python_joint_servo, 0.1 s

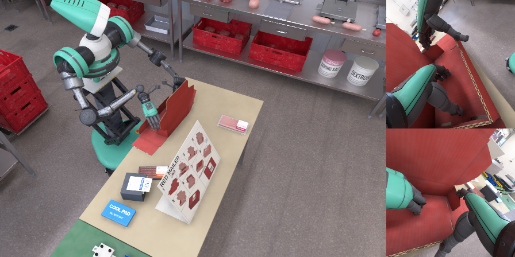R joints 44 25 -56 110 3 -102 85, 501 -81 857, 13 5 -99, 85 -53 8, 96, tips 17 -37 105, 21 130 107, 4 131 108, -13 131 104, -31 125 83. L joints 48 23 -42 80 70 -74 -51, 528 50 815, 2 -1 -100, -15 99 -2, 90, tips 14 8 124, 21 -97 125, 4 -97 124, -13 -94 122, -28 -94 107. Torso joints 248. Base. Camera 1261 -934 2119, -33 56 -77, 86 51 1
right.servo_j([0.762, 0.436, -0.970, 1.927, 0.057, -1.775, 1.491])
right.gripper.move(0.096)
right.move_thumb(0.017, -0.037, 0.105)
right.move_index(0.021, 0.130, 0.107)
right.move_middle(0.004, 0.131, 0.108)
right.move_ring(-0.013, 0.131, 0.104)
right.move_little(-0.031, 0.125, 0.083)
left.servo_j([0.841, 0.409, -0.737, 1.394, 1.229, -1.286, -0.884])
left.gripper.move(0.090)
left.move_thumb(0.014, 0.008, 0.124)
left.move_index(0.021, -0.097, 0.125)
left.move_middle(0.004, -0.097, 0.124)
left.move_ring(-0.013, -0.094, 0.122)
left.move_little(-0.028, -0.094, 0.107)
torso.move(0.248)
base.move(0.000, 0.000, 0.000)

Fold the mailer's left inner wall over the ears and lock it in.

right.servo_j([0.755, 0.475, -0.957, 1.924, 0.110, -1.698, 1.426])
right.move_thumb(0.019, -0.035, 0.107)
right.move_index(0.023, 0.126, 0.110)
right.move_middle(0.005, 0.129, 0.109)
left.servo_j([0.858, 0.402, -0.742, 1.372, 1.228, -1.311, -0.867])
left.gripper.move(0.034)
left.move_thumb(0.017, -0.038, 0.122)
left.move_index(0.021, -0.074, 0.126)
left.move_middle(0.004, -0.084, 0.125)
left.move_ring(-0.013, -0.090, 0.122)
left.move_little(-0.028, -0.092, 0.109)
torso.move(0.247)
